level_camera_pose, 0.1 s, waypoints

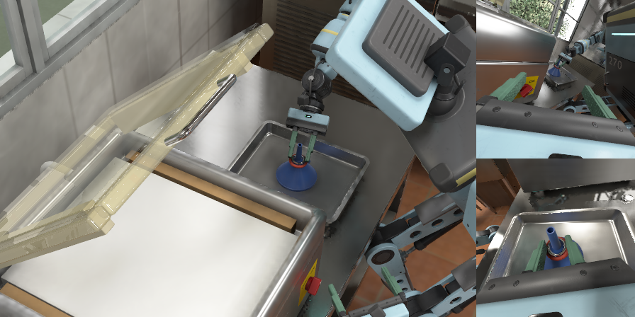R 196 1394 1372, -24 55 -80, -96 -2 28, 37. L 283 1264 872, -28 8 96, 95 -14 28, 110. Camera 2039, 2 72 70, 100 -2 0
R549848593476555420404498528037 L571816468472508596595486528110

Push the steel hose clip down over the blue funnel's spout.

R549848593477555420404499527066 L571816468472507596595486529110
